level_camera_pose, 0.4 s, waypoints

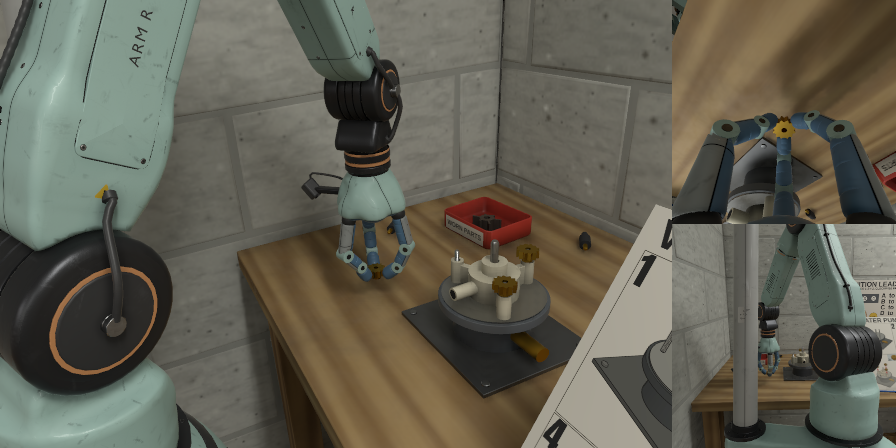R 23 374 645, 1 100 0, 82 -1 57, 19, tips 0 -17 146, 15 9 146, -16 9 146. Base. Camera 421, -4 42 91, 100 9 0
R506593411501600500582499557019t500500500i500500500m500500500 B500500500

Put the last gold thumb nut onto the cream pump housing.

R506591411500600500582500557004t500519490i476486484m524486484
